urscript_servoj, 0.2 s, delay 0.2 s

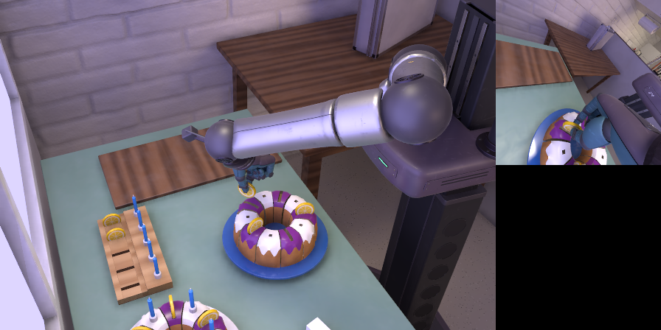R joints -55 69 -66 104 34 71 110, 416 -27 151, 1 0 -100, -71 -70 0, 0, tips 15 37 124, 16 55 126, 7 44 71, -10 40 64, -21 39 57. Torso joints 818. Base. Camera 658 795 945, -21 -73 -65, -96 29 0
servoj([-0.9551, 1.2070, -1.1545, 1.8204, 0.6017, 1.2367, 1.9231])
rq_move(255)
set_thumb([0.015, 0.037, 0.124])
set_index([0.016, 0.055, 0.126])
set_middle([0.007, 0.044, 0.071])
set_ring([-0.010, 0.040, 0.064])
set_little([-0.021, 0.039, 0.057])
set_torso([0.818])
set_base([0.000, 0.000, 0.0000])

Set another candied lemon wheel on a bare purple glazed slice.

servoj([-0.9654, 1.2032, -1.1574, 1.8481, 0.6098, 1.2370, 1.9328])
set_thumb([0.015, 0.039, 0.124])
set_index([0.016, 0.053, 0.125])
set_ring([-0.010, 0.040, 0.063])
